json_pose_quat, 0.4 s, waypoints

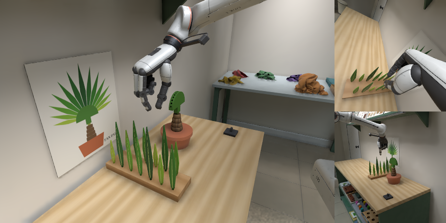R 692 -83 1078, 0 7 -100, 72 70 5, 4, tips 21 48 176, 22 85 178, 9 62 104, -14 57 93, -30 55 83. Base. Camera 490 480 1315, 24 -88 -40, -96 -26 -1
{"arm": {"position": [0.692, -0.083, 1.078], "rotation": [0.014, -0.388, -0.921, -0.034], "gripper": 0.004, "thumb": [0.021, 0.048, 0.176], "index": [0.022, 0.085, 0.178], "middle": [0.009, 0.062, 0.104], "ring": [-0.014, 0.057, 0.093], "little": [-0.030, 0.055, 0.083]}, "base": [0.000, 0.000, 0.000]}

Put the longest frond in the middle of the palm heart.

{"arm": {"position": [0.693, -0.013, 1.057], "rotation": [0.008, -0.213, -0.975, -0.065], "gripper": 0.005, "middle": [0.009, 0.062, 0.106], "ring": [-0.014, 0.057, 0.094], "little": [-0.030, 0.055, 0.084]}}
